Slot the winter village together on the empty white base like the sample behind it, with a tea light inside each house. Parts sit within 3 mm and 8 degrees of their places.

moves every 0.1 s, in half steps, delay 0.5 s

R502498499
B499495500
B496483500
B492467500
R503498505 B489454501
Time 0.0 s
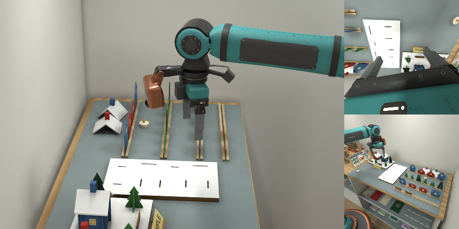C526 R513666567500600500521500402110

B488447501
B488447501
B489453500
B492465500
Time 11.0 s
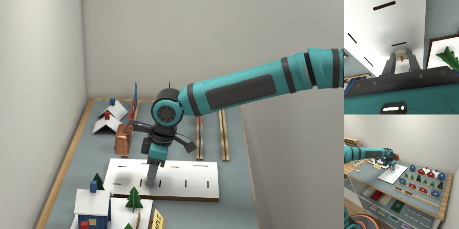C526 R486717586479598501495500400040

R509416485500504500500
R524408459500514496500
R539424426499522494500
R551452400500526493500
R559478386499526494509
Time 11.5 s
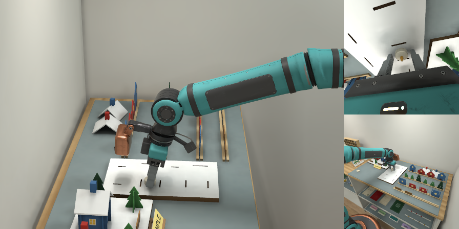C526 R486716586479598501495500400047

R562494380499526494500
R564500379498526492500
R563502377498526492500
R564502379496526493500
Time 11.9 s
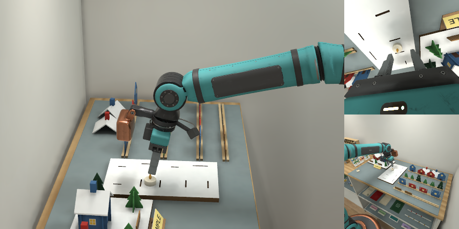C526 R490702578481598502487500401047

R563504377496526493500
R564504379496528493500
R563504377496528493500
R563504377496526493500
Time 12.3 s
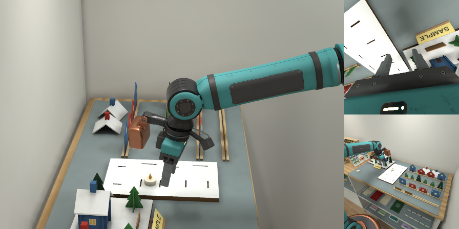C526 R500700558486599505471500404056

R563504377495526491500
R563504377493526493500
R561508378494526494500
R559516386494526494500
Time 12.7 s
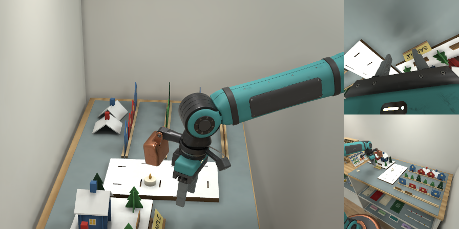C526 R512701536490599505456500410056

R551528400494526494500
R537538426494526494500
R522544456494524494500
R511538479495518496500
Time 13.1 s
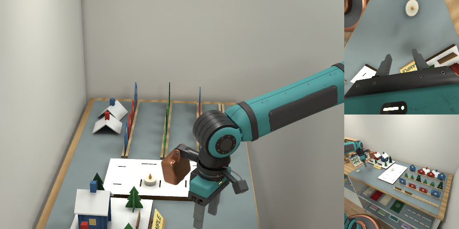C526 R522702515495600504442500419056

R506522494
hold
hold
hold
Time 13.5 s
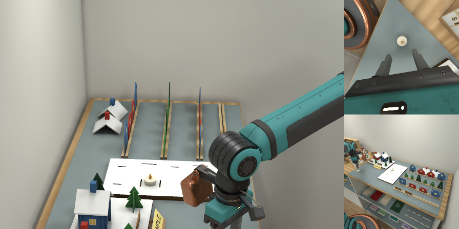C526 R531707499498600502429500429056

hold
hold
R501498502
hold
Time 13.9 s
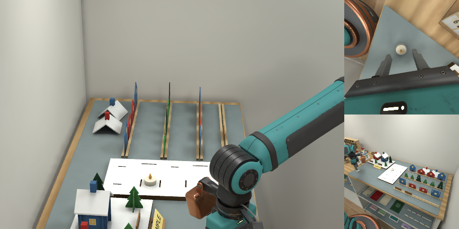C526 R532711497500600501425500433056

hold
R502516503498504501500
R502536503498508501500
R502550503
R501548502500504500500
R501534502
R501520502
hold
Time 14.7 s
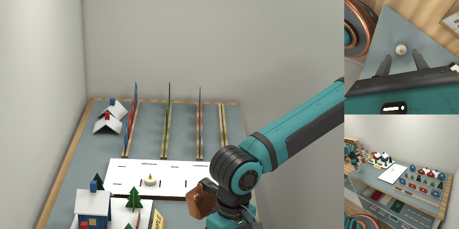C526 R532714497500600500424500435056

hold
hold
R503498501500500500472
hold
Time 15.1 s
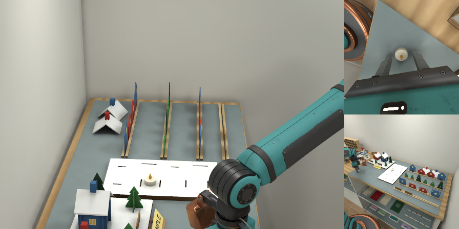C526 R532721498500600500423500436056

hold
hold
R501486502
R501466502500500500495
R499442514500502500500
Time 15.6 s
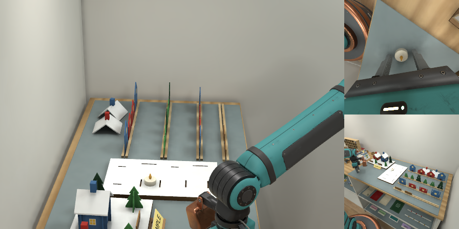C526 R532722498500600500423500436035

R495424538500504500500
R492428571500506500500
R488448599500508500500
R487472616500508500500
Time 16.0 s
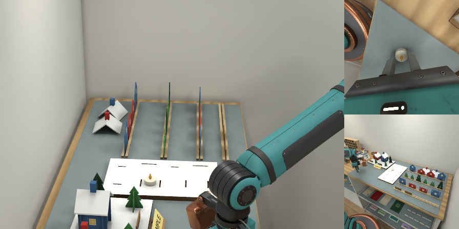C526 R532720498500600500423500436032

R484488623500508500500
R485494624500506500500
R483496625503506501500
R484496627503508501500
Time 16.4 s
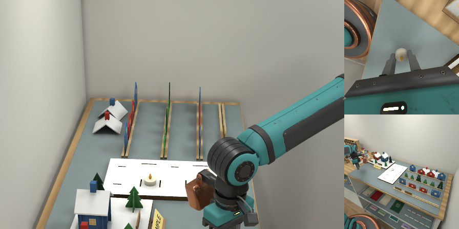C526 R530708507500600500421500439032

R484496627503508501500
R484498627503508501500
R484498627503508501500
R484498627503508501500
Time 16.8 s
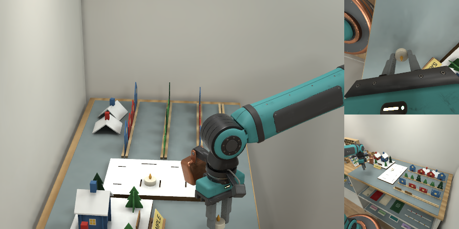C526 R527707529500600499419500442032

R483498625500508500500
R483500625500506500500
R483506625501506502500
R486516614503506501500
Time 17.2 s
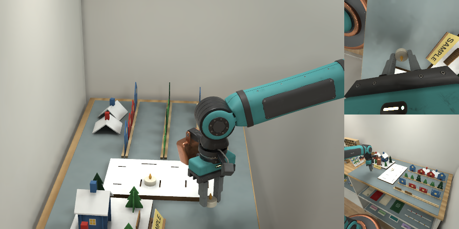C526 R524706551500600500416500446032

R489530593503508501500
R492540564
R496544535503506501500
R499536514
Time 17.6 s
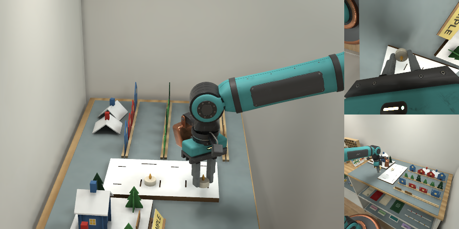C526 R520707572500600499414500450032

hold
hold
hold
hold
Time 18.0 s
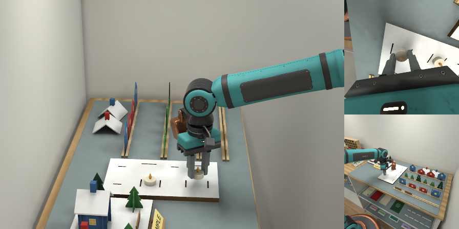C526 R518713586500600500412500453032

hold
hold
R501498497
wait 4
R504502500
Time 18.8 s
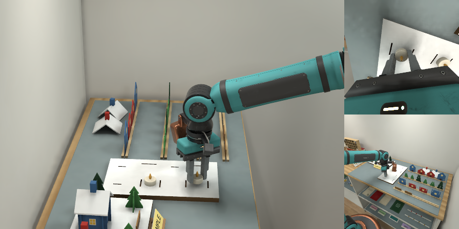C526 R518716586500600500411500454032

R504506500
R503508498
R502508499
R502506499
R502506499
hold
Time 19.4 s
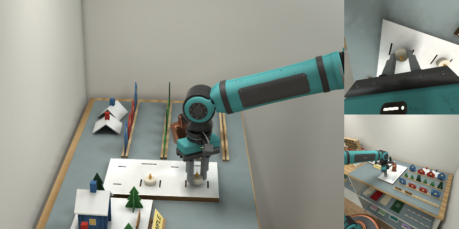C526 R518716586500600500411500454032

hold
hold
R503500501500500500515
hold
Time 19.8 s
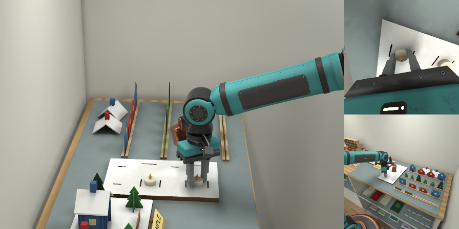C526 R518718586500600500411500454032

hold
hold
R502478499
R502444499
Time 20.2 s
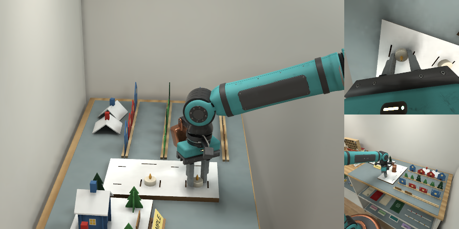C526 R518718586500600500411500454042

R507418512500504500500
R519408535500512500500
R534426563500520500500
R546452587500524500500
R553478601500526500477
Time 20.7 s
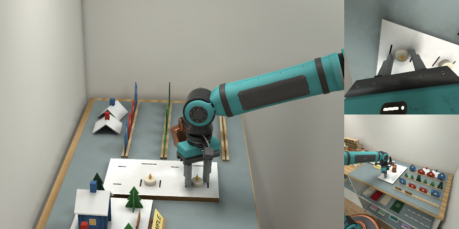C526 R518717586500600500411500454047

R554494607500526500500
R557500611500526500500
R557504611502526499500
R557506611502524499500
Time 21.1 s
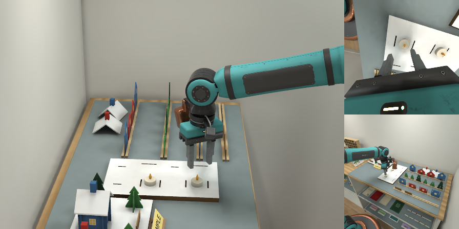C526 R522703593500600500408500461047

R555512609502524499500
R551520598502524499500
R543530581502526499500
R532538556502524499500
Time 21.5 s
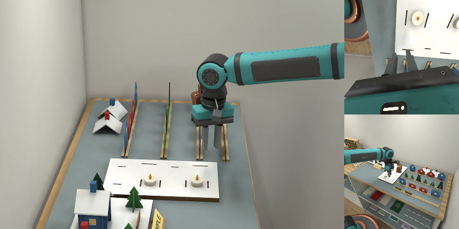C526 R531702612500600499403499476024

R520542532502520499500
R509534515502514499500
R505520504502508499500
hold
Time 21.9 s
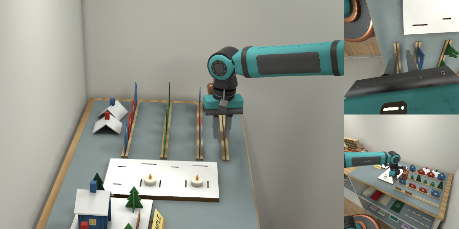C526 R540704630500600499400500491024

hold
hold
R502510499501502502500
R502524499
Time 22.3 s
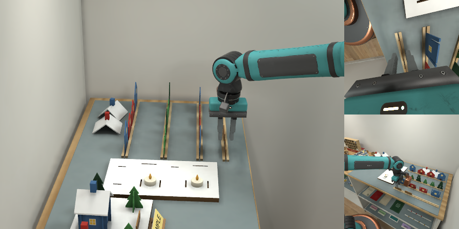C526 R543711636500600499400500502024

R503532498
R502530499
R503522498
R502514499
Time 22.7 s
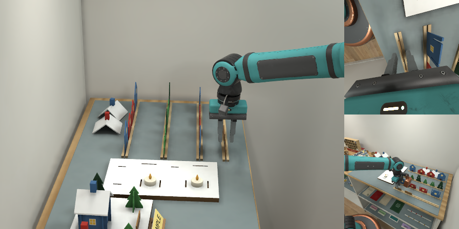C526 R543712636500600500400500503024

hold
hold
hold
R503496498500500500476
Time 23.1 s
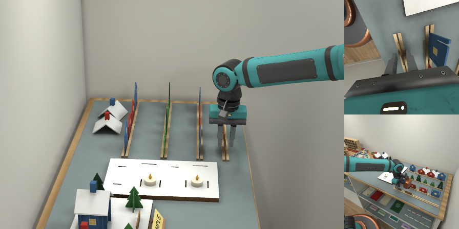C526 R543717636500600500400500504024

hold
hold
R502498499
R502486499
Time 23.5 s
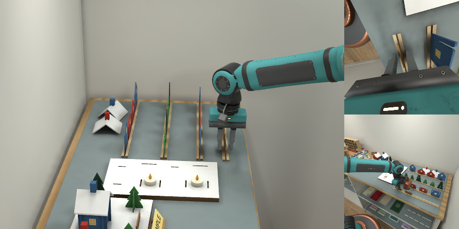C526 R543719636500600500400500504024

R502466499
R501448497500492500500
R501440497500478500500
R499442494500464500500
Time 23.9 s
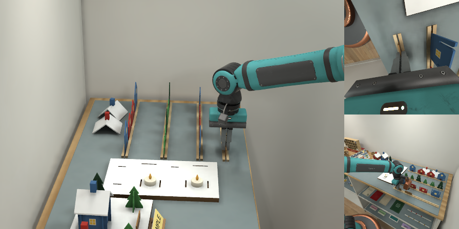C526 R543718636500600500400500504002

R495440491500458500500
R491442485500456500500
R484444477500456500500
R479452470500454500500
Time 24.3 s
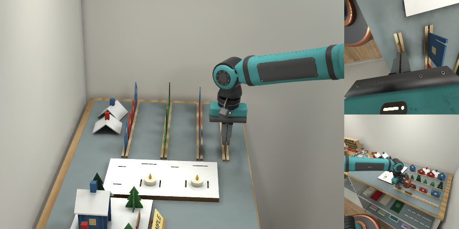C526 R543712636500600500400500499002

R474460465500454500500
R470470460498456501500
R466478455498456501500
R464486454498456501500
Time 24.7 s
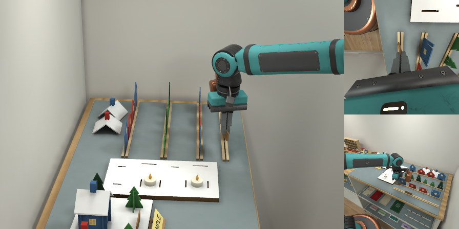C526 R541702634500600500404500473002

R464494454500456500500
R464500454500456500500
R464506454500456500500
R466516455498456501500
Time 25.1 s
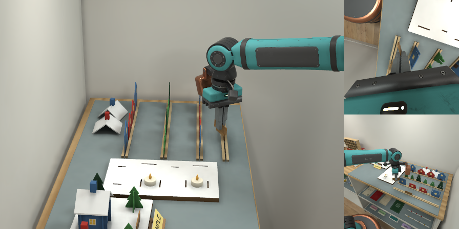C526 R536696627500600500414500448002

R468524459498454501500
R474534465498456501500
R478538471501456502500
R486542478501456502500
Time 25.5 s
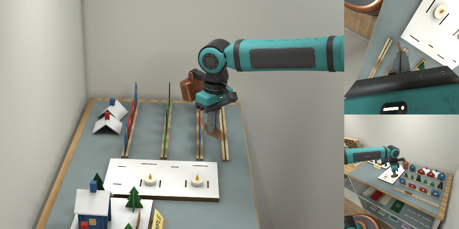C526 R529696619501600500432501427002

R491540485500454500500
R496536490498456501500
R498532497498456501500
R501530497500460500500
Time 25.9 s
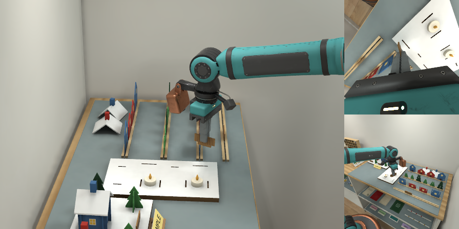C526 R524702613500600500454500411002

R502528499500468500500
R502524499500480500500
hold
hold
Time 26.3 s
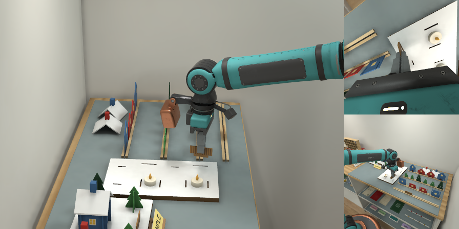C526 R522709611500600500480500402002

hold
hold
R502500499
R502504499
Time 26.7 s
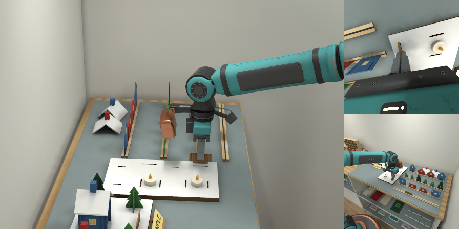C526 R522713611500600500495500400002

R502508499
R502508499
R502508499
R502508499
R502510499
R502498499
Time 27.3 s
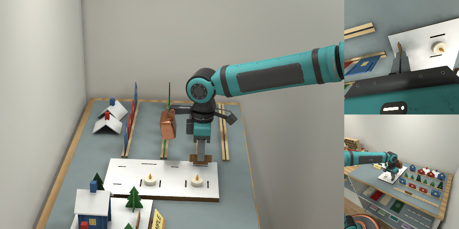C526 R522714611500600500495500400002

hold
hold
hold
hold
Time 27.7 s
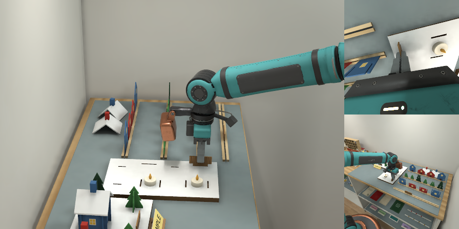C526 R522715611500600500495500400002

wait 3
R502500499
R502500496
R501500494
hold
hold
R502500499
hold
R503502501
